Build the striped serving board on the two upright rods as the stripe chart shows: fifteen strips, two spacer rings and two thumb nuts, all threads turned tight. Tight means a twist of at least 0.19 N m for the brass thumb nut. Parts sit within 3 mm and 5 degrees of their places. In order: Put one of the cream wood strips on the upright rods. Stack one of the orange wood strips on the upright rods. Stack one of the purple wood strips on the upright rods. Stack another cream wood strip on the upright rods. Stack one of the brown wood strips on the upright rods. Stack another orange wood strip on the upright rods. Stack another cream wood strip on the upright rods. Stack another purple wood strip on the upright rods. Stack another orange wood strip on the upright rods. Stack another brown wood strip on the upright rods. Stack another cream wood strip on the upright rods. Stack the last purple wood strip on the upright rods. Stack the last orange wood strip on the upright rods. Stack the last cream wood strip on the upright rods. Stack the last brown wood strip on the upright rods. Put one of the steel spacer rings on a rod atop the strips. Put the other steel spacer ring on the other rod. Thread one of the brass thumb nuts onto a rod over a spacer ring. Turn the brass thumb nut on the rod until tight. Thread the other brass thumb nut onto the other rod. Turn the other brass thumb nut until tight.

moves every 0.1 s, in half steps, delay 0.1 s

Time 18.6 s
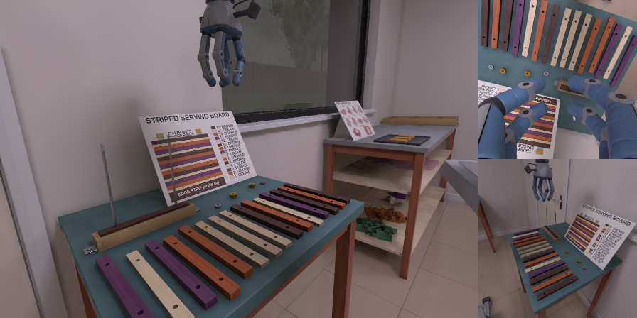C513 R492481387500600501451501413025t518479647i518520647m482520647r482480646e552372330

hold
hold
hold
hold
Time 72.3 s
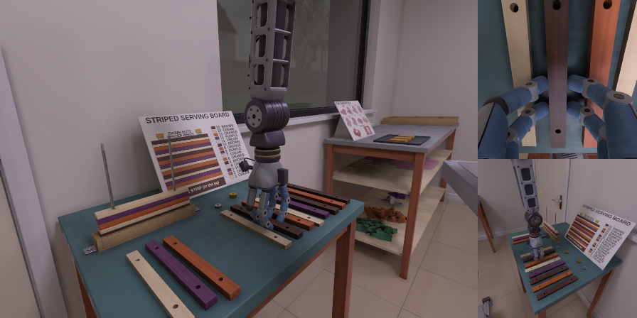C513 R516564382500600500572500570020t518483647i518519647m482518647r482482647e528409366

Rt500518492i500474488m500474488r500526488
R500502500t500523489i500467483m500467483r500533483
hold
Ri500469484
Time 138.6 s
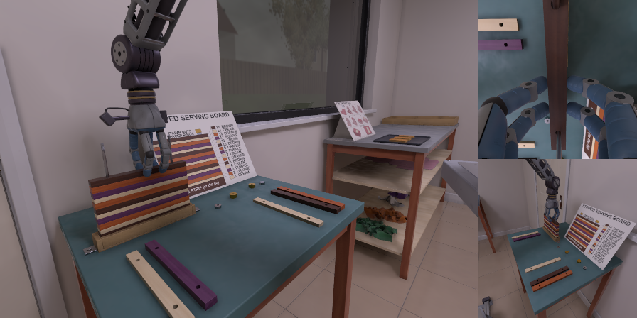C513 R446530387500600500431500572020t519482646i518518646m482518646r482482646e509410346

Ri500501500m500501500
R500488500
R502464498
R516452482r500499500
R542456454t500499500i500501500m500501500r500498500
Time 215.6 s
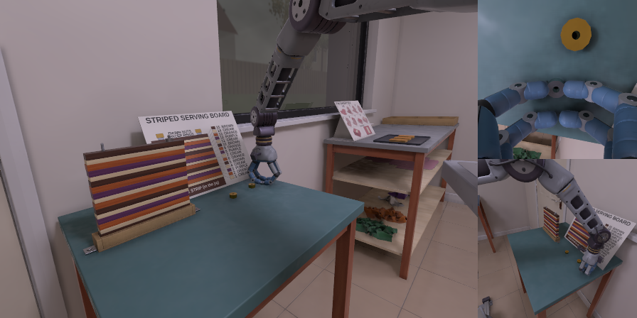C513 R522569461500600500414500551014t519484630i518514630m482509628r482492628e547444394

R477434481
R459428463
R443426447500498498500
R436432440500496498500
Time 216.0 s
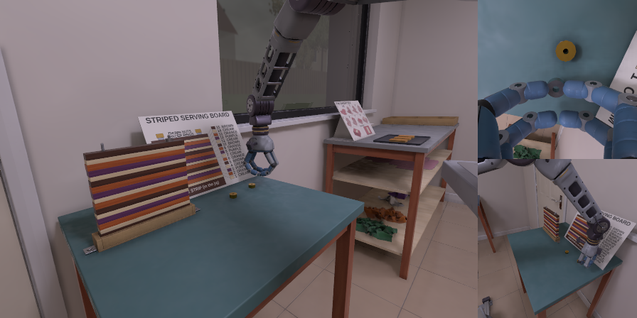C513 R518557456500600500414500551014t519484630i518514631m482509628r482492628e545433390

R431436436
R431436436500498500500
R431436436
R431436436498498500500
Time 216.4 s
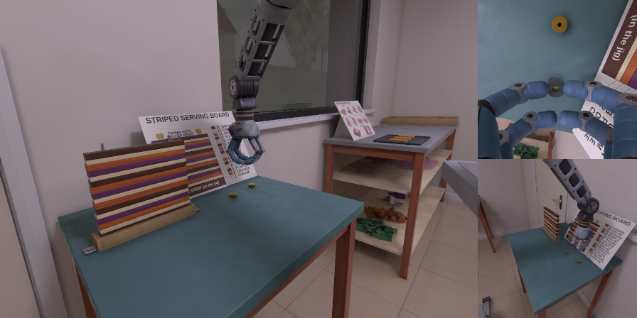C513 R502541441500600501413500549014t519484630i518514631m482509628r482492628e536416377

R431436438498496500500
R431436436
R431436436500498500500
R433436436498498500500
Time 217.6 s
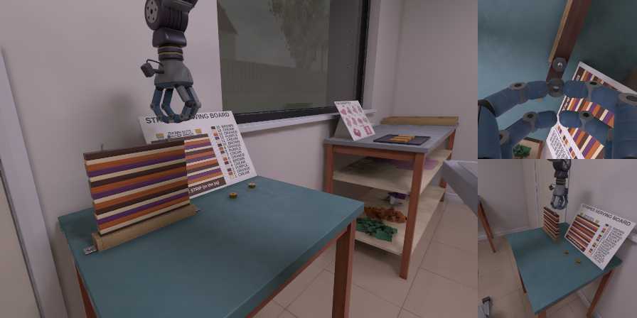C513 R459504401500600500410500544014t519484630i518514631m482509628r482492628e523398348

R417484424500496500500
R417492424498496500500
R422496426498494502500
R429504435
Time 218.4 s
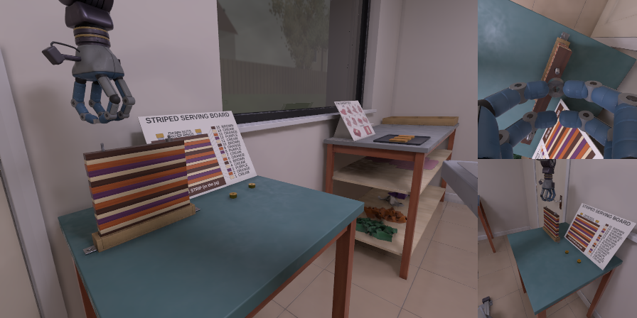C513 R430503375500600500408500539014t519484631i518514631m482509628r482492628e508405335

R500502500
hold
R500504502
R502516502
R502532502
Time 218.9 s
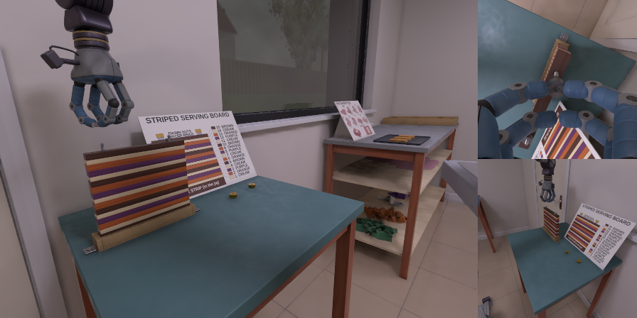C513 R430504375500600500408500539014t519484631i518514631m482509628r482492628e507405336

R502538502
R500532502
R500520500
hold
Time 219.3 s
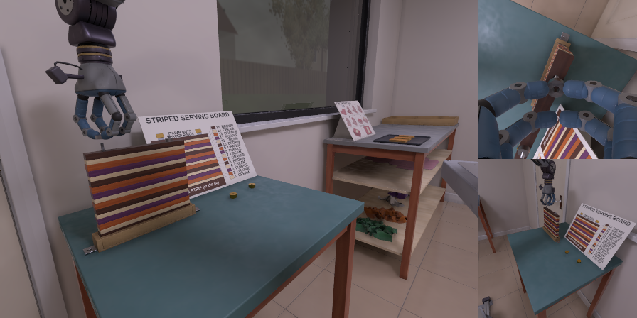C513 R430510375500600500408500539014t519484631i518514631m482509628r482492628e506407337

hold
hold
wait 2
R500504500
R500506500
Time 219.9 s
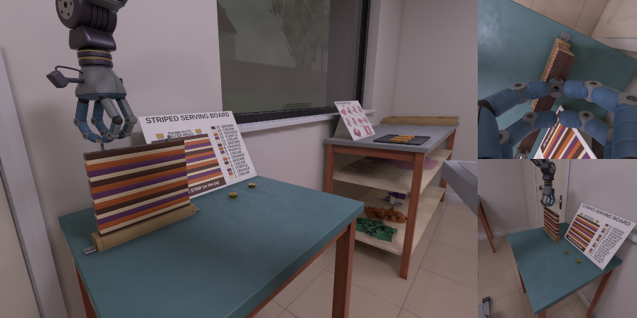C513 R430512375500600500408500539014t519484631i518514631m482509628r482492628e506408337

R500508500
R500508500
R500506500
hold
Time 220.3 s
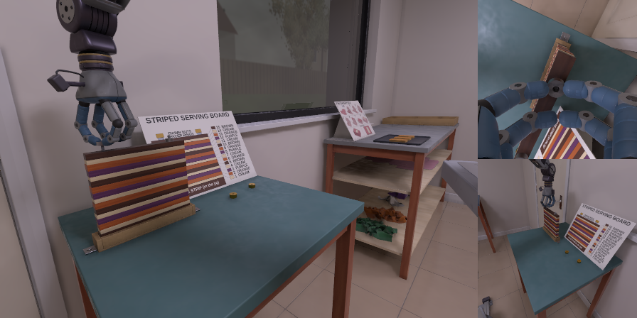C513 R430513375500600500408500539014t519484631i518514631m482509628r482492628e505409337

R500500500
hold
R500502500
R500506500
R500512500500502500500
R500514500
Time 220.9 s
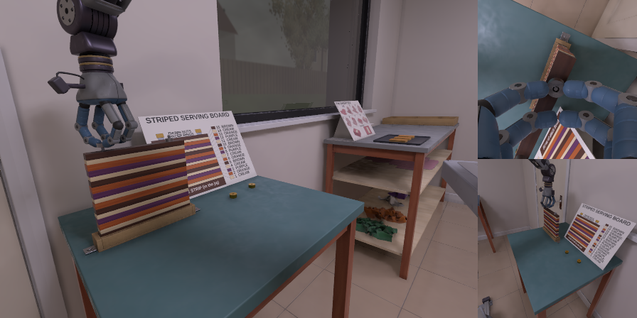C513 R430515375500600500408500539014t519484631i518514631m482509628r482492628e505409337

R500512500
R500508500
R500506500
hold
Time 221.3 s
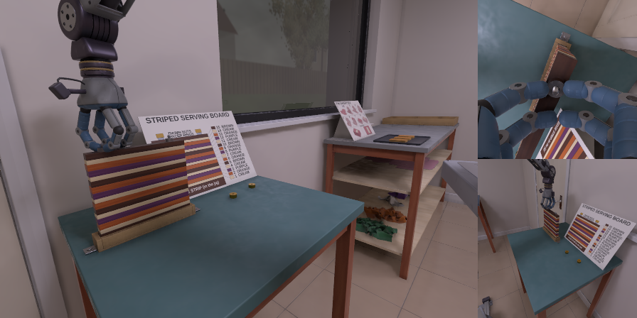C513 R430516375500600500408500539014t519484630i518514630m482509628r482492628e505410337

hold
Rt500502499i500497499
Rt500500501i500499500
Rt500499500i500501500m500501500r500499500
Rt500499500
Rt500499500i500501500m500502500r500498500
Rt500498500i500502500m500502500r500498500
Rt500497500i500503500m500502500r500498500
Rm500502500r500498500
Ri500502501
Rt500498501i500502501
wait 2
Rt500505501i500498501m500500503r500500503
Rt500507501i500495500m500499503
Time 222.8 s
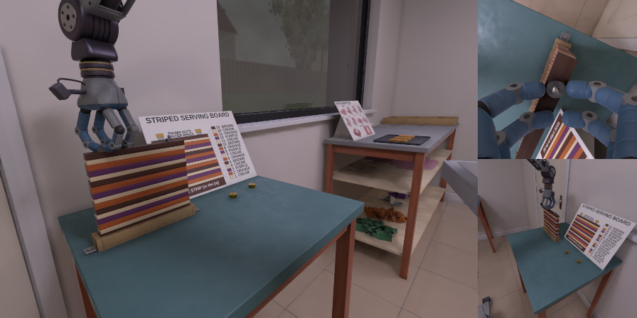C513 R430517375500600500408500539022t519480630i518518630m482513628r482488628e504410337

Ri500498500m500499502
Rt499500500i500498499r500501500
Rt500502498i500494496m500497497r500504497
Ri500492496m500495497r500505497
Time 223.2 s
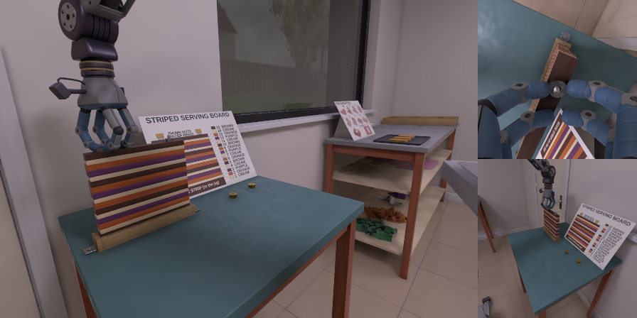C513 R430516375500600500408500539017t518485630i518518632m482512631r482489630e505410337

hold
Rt500504499i500492497m500497499
Rr500502500
hold
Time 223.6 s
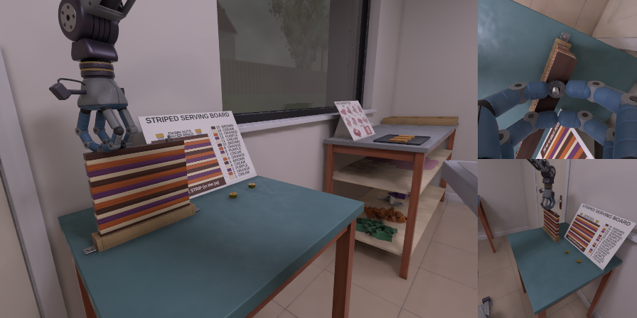C513 R430517375500600500408500539016t519484630i518517631m482508628r482493628e505410337

hold
hold
R500502500500494500500
R500502500500490500500
hold
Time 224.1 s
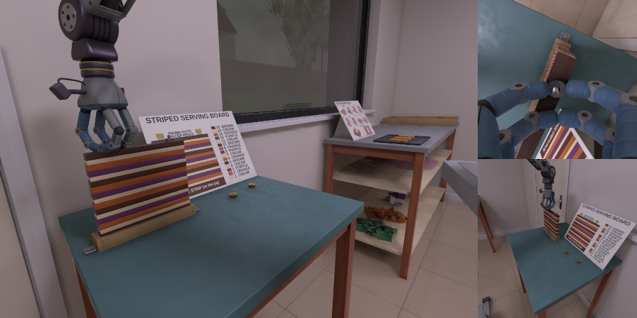C513 R430517375500600500407500538016t519485630i518517631m482508628r482494628e505410337

hold
hold
R500502500500494500500
R500502500500488500500
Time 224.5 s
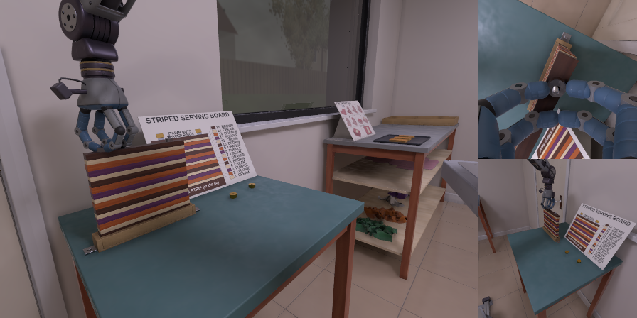C513 R430517375500600500406500535016t519485630i518517631m482508628r482494628e505410337

hold
hold
hold
hold
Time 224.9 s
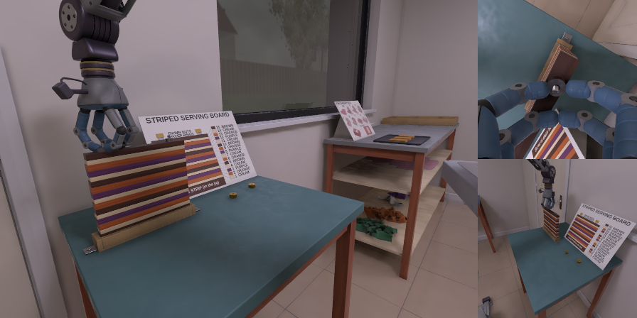C513 R430517375500600500405500531016t519485630i518517631m482508628r482494628e505410337

R500500500
R502500500500504498500
R504500499500508498500
hold
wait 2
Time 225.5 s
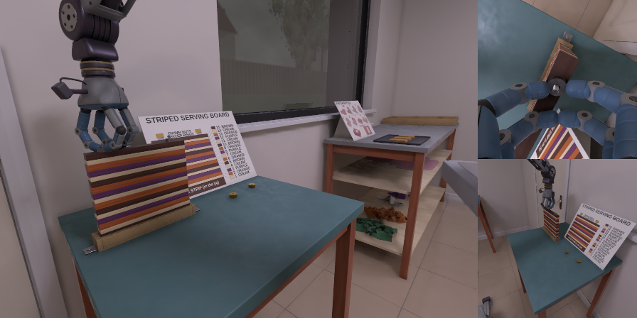C513 R430516375500600500406500534016t519485630i518517631m482508628r482494628e505410337

R502500500500502500500
R502500500500506500500
R502500500
hold
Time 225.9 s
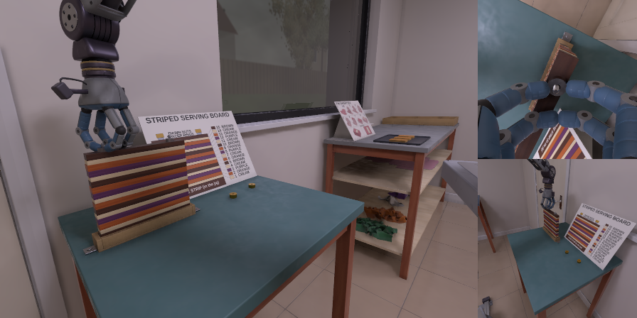C513 R431516375500600500407500537015t519485630i518517631m482508628r482494628e505410337

Rr500499500
Rt500502499i500495497m500502501r500498501
Rr500498501
Ri500495498
hold
R500500500500494500500
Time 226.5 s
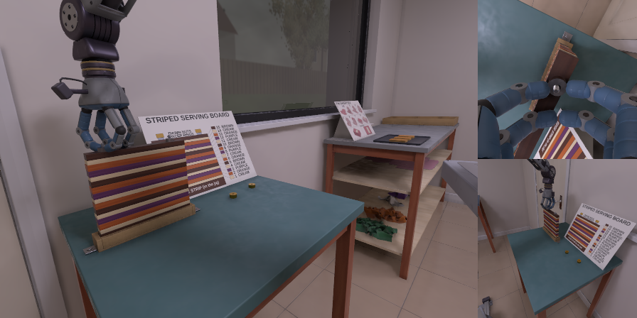C513 R431516375500600500407500537016t519485630i518517631m482509629r482492629e505410337

R500500500500490500500
hold
hold
hold
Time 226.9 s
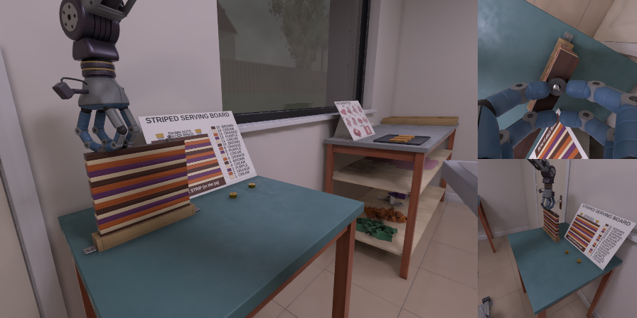C513 R431516375500600500406500533016t519485630i518517631m482509629r482492629e505410337

R500500500500492500500i500494497m500499500
R500500500500488500500i500493497r500501500
R502500500500490500500i500494497
Ri500495497m500501500r500499500
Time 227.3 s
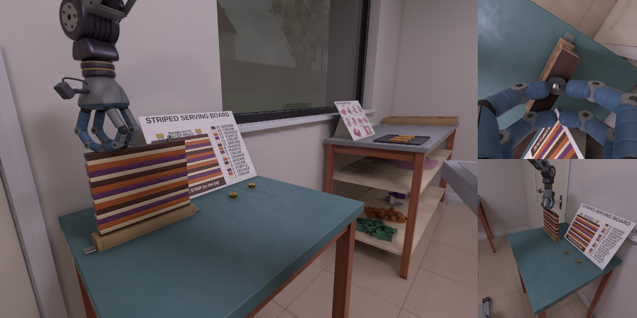C513 R431516375500600500404500528015t519485630i518517631m482509629r482492629e505410337

R500500500i500496498
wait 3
Rt500501500i500498499
Rt500501500i500499500
Rt500499500i500501500
Rm500501500r500499500
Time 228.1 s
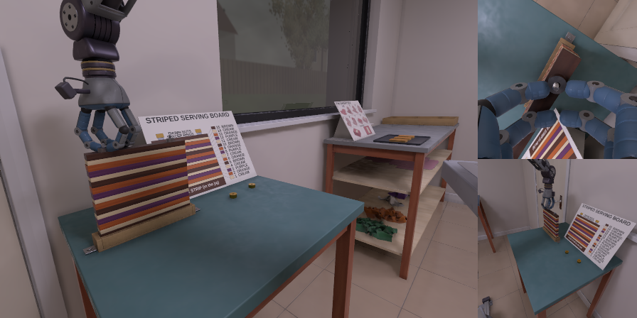C513 R431516375500600500404500527015t519485630i518516631m482510629r482491629e505410337

Rt500498500i500502500m500502500r500498500
Rt500498500m500502500r500498500
Rt500497500i500503500m500503500r500497500
Rt500498500
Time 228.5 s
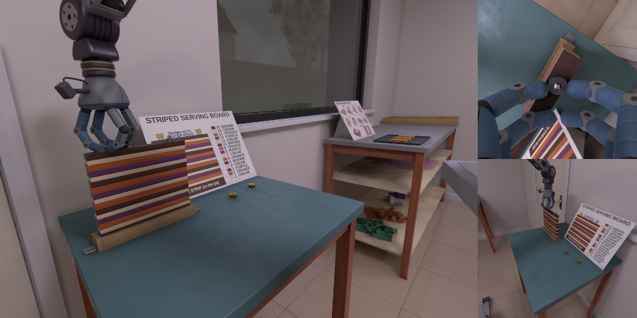C513 R431516375500600500404500527020t519483630i518519631m482512629r482489629e505410337

Ri500501500
Ri500500499
Rt500501500
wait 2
R500498498i500499500
R498498498
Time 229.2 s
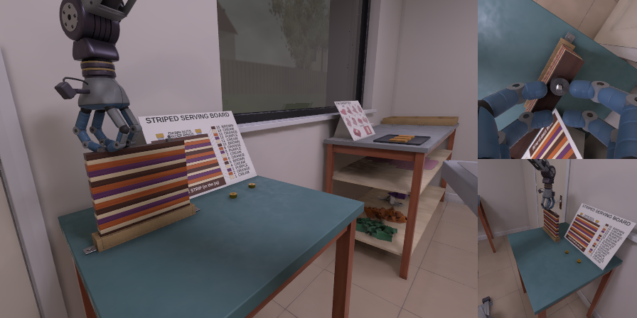C513 R431516375500600500404500527022t519482630i518521631m482513629r482487629e505410337

R496498497
R494500497m500501500r500499500
hold
Ri500499500m500503501r500497501
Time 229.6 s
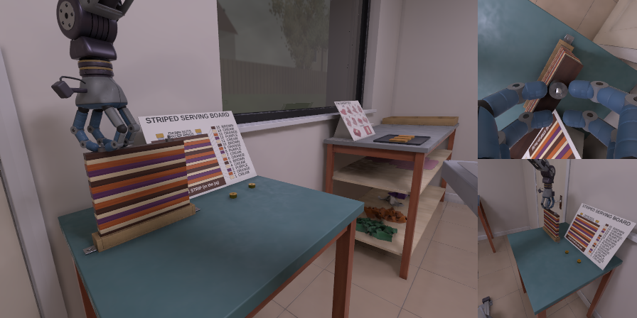C513 R430516374500600500404500527022t519482630i518520631m482514629r482487629e505410337

Ri500498500r500497501
Ri500498500m500502501r500497501
Rr500498501
Ri500499500m500501501
hold
R498500502
R499500504
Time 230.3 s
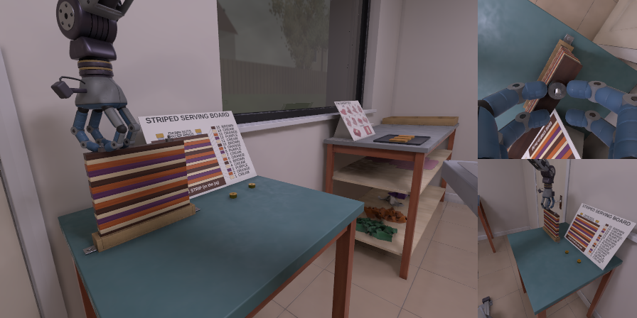C513 R430516374500600500404500527019t519482630i518518631m482517631r482483630e504410337

R499500504
hold
hold
hold
Rt500504500i500497500m500497500r500503500
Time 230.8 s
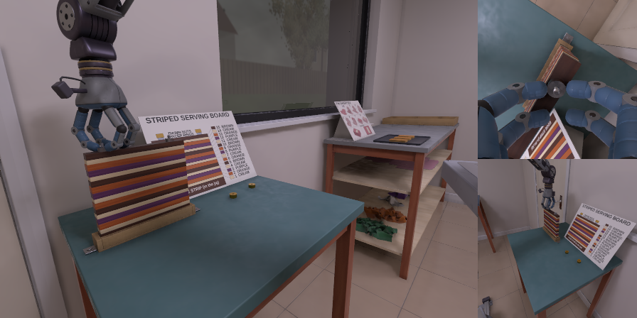C513 R430516375500600500404500527019t519482630i518517631m482517631r482483630e504411337

Rt500505500i500495500m500495500r500505500
Rt500505500i500495500
Rt500500499i500497498m500499499r500501499
Rt500502498i500494496m500497497r500503497
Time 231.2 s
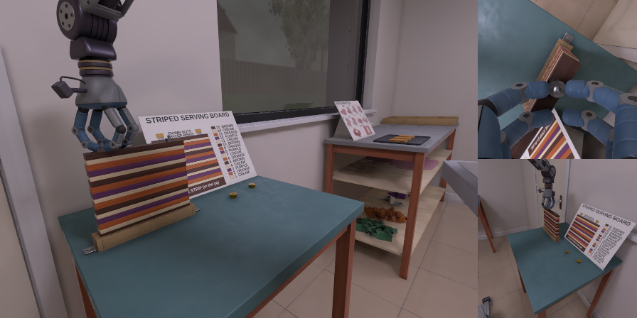C513 R430516375500600500404500527015t519485631i518516632m482513631r482487630e504410337

Rm500497497r500503497
Rt500505498i500493497m500496498r500504498
hold
Rm500498500
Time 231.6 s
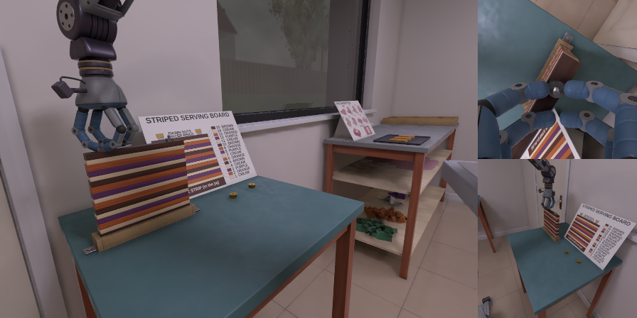C513 R430516375500600500404500527014t519485630i518515630m482509628r482491628e504410337

hold
hold
R500498500
hold
R500498500500504500500
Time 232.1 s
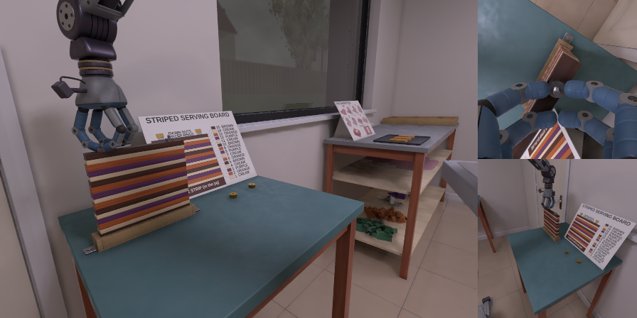C513 R430516375500600500404500527014t519485630i518515630m482508628r482492627e504410337

R502500498500508500500
hold
hold
hold
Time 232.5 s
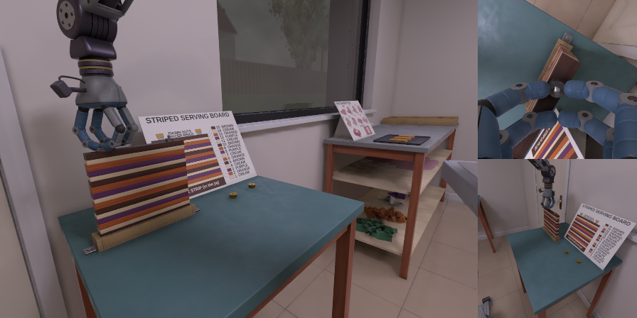C513 R430516375500600500405500530014t519485631i518515630m482508628r482492627e504410337

R500500500500506500500
R500500500500508500500
R500502500500506500500
hold
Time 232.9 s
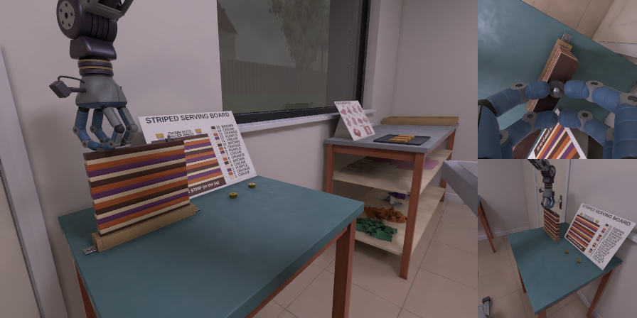C513 R430516375500600500406500533014t519485631i518515630m482508628r482492627e504410337

hold
hold
hold
Rt500502499i500497499
Rt500501500i500499500
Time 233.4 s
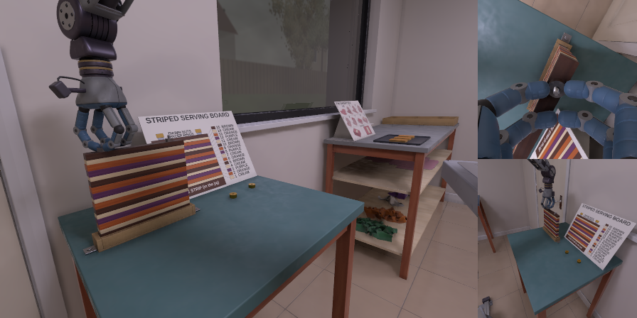C513 R430516375500600500406500534014t519485631i518515630m482508628r482492627e504410337

Rt500499500i500501500m500501500r500499500
hold
Rt500499499i500501499m500502500r500498500
Rt500498500m500502500r500498500
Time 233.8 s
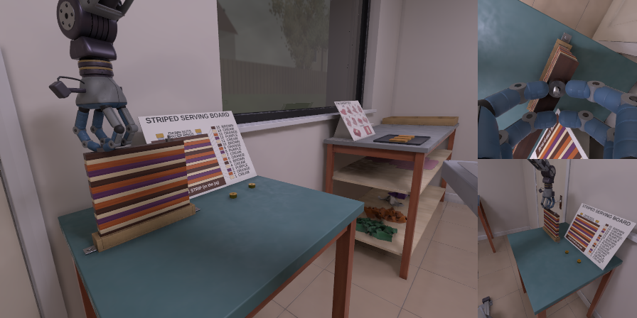C513 R430516375500600500406500534017t519484631i518517631m482509628r482491627e504410337

Rt500497500i500502500m500503500r500497500
Rt500498500r500498500
Rt500501500i500501500m500505501r500496501
Rt500501500i500499500m500505502r500496502
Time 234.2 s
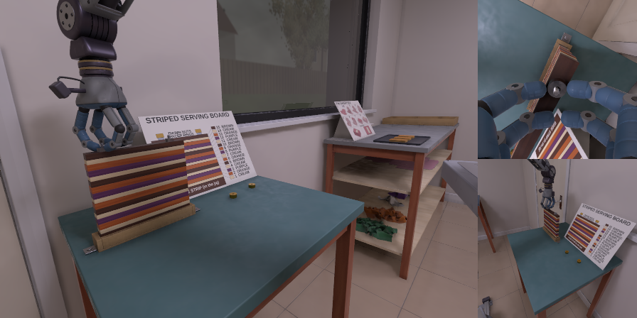C513 R430516375500600500406500534021t519481630i518518631m482512628r482488627e504410337

Rt500501500m500504502r500496503
Rr500497502
Rm500502501
Rm500501501
hold
R500500500500496500500t500504500i500497500m500497500r500503500
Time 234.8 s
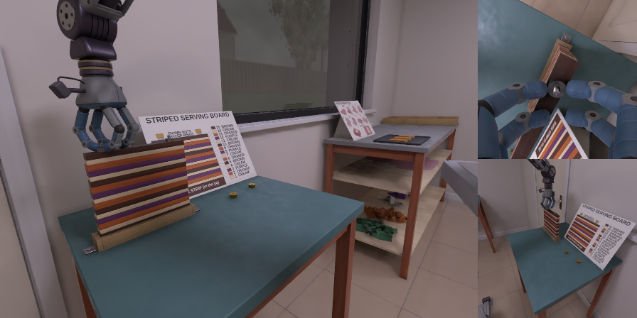C513 R430516375500600500406500534019t519482630i518517630m482517630r482483630e504410337

R500500500500492500500t500505500i500495500m500495500r500504500
R500500500500492500500t500501500i500499500m500499500r500500501
Rt500501499i500497498m500498499r500502499
Rt500503497i500494496m500496497r500504497
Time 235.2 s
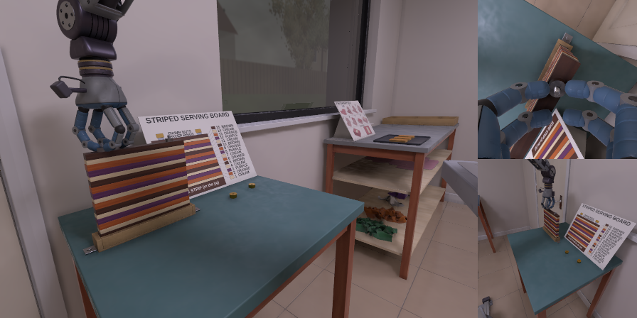C513 R430516375500600500405500530016t519484631i518516631m482514631r482486630e504410337

hold
Rt500504498i500493497m500496498r500504498
hold
Rt500504499
Ri500494498
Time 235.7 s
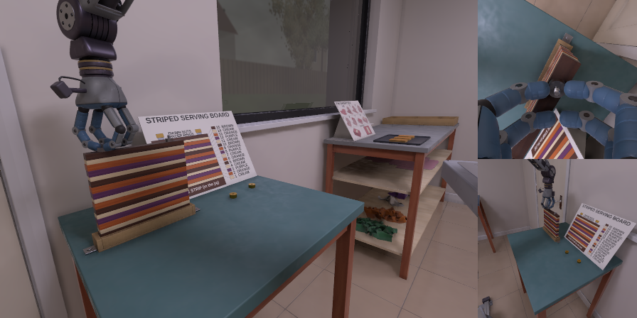C513 R430516375500600500405500530014t519485630i518515630m482509628r482491627e504410337

hold
Rt500502499i500497499
Rt500500499i500500499
Rt500499500m500501500r500499500
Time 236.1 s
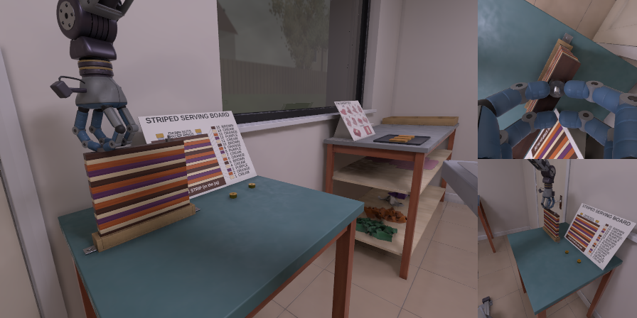C513 R430516375500600500405500530014t519485630i518515630m482509628r482491627e504410337

Rt500499500i500500499
Rt500499500i500501500m500502500r500498500
Rt500498500m500502500r500498500
Ri500502500m500502500r500498500
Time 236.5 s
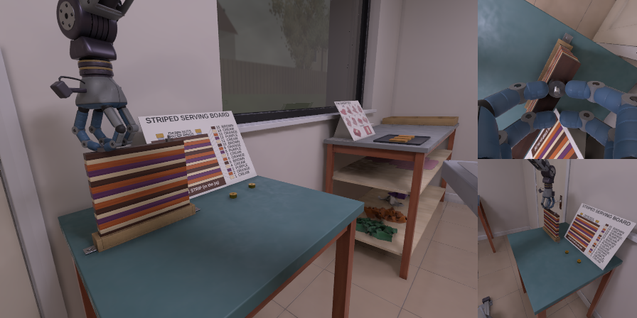C513 R430516375500600500405500530017t519483630i518517630m482510628r482490627e504410337

Ri500501500
Rm500504501r500497501
Rt500501500i500499500m500504502r500496502
Rm500504502r500496502
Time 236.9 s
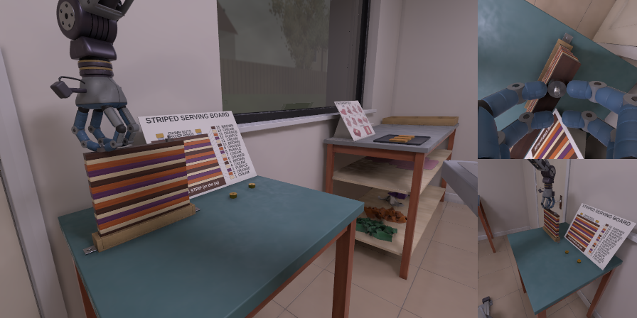C513 R430516375500600500405500530019t519482630i518518630m482514628r482486628e504410337

Rm500503502r500497502
hold
R500490500t500497500i500503501m500504501r500496501
R502470502t500494500i500506500m500506500r500493500
R521454507500498500500m500506500r500494500
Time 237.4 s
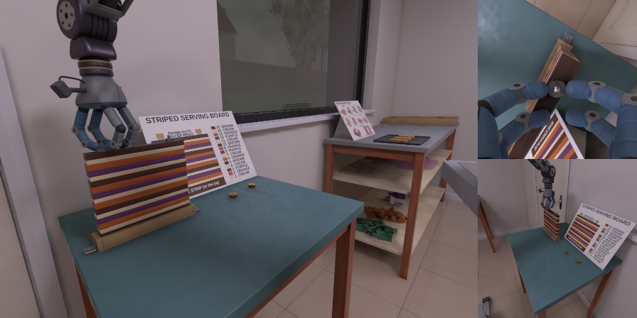C513 R430515375500600500405500530019t519482630i518517630m482517630r482483630e505410337

R551452518
R578460526500496500500i500501500
R593474532500494500500
R599482535
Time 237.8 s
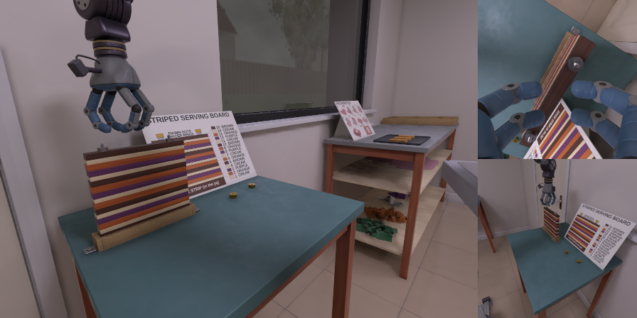C513 R442506379500600500404500527030t519477630i518523630m482523630r482477630e516397338

R601486535500496500500
R602492537500494500500
R598502544500494498500
R592518553500492498500
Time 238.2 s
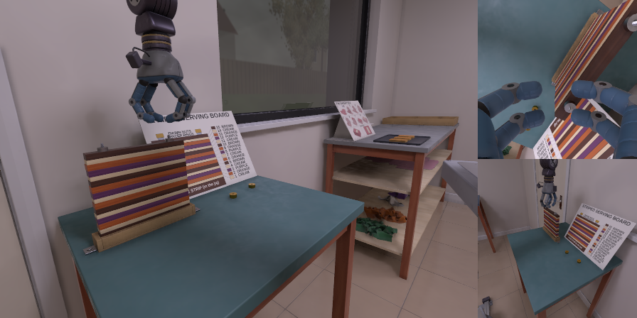C513 R461503386499600500403499524030t519477630i518523630m482523630r482477630e526390339

R582534558500492498500
R569550562500492500500
R555566563500492500500
R543576565502492500500
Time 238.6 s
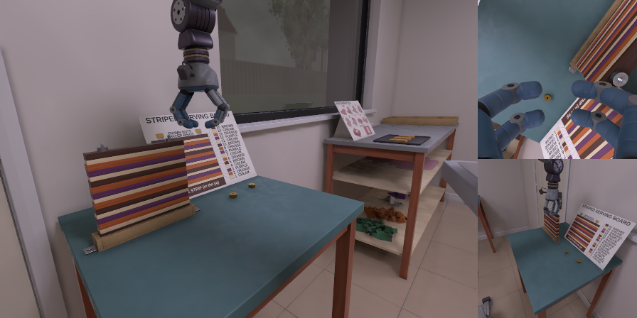C513 R478510398500600500402500519030t519477630i518523630m482523630r482477630e532389347

R533582564502490500500
R526584563502490500500
R522584564500492500500
R524584563500492500500
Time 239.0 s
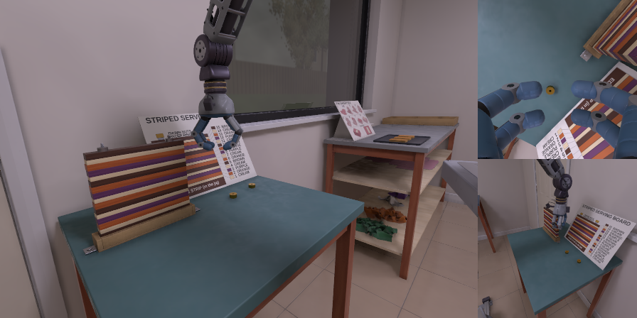C513 R487529413500600500401500511030t519477630i518523630m482523630r482477630e530404362

R524586563502492500500
R522584562502492500500
R522580558500492500500
R518568544500494500500
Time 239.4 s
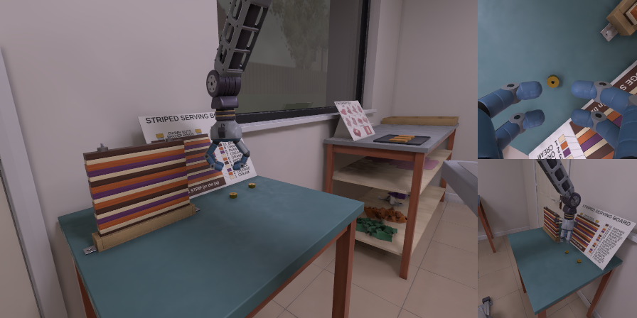C513 R491545425500600500400500506030t519477630i518523630m482523630r482477630e530415372

R509554525502496500500
R503534510
hold
R500502500
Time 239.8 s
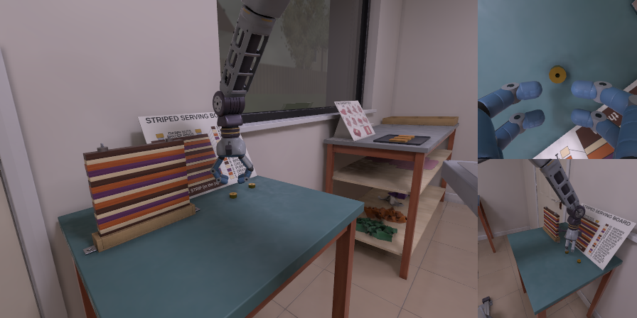C513 R494557431501600500400501502030t519477630i518523630m482523630r482477630e529426378

hold
hold
R500520498500508500500
R502538498500514500500
